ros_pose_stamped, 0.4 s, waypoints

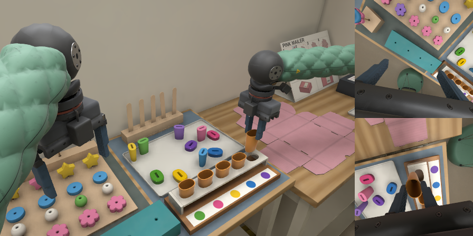R 671 -344 138, 0 0 -100, -92 39 0, 31. L 858 125 273, 0 0 -100, 0 -100 0, 110. Camera 519 323 601, 45 -71 -54, -85 -53 -1
right_pose: {position: {x: 0.6709, y: -0.3442, z: 0.1377}, orientation: {x: -0.554, y: 0.833, z: -0.001, w: 0.000}}
right_gripper: {position: 0.0310}
left_pose: {position: {x: 0.8580, y: 0.1245, z: 0.2732}, orientation: {x: -1.000, y: -0.001, z: 0.001, w: 0.001}}
left_gripper: {position: 0.1100}

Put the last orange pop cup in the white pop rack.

right_pose: {position: {x: 0.6585, y: -0.3337, z: 0.1310}, orientation: {x: -0.548, y: 0.836, z: 0.000, w: 0.000}}
right_gripper: {position: 0.0264}
left_pose: {position: {x: 0.8583, y: 0.1243, z: 0.2731}, orientation: {x: -1.000, y: 0.000, z: 0.001, w: 0.001}}
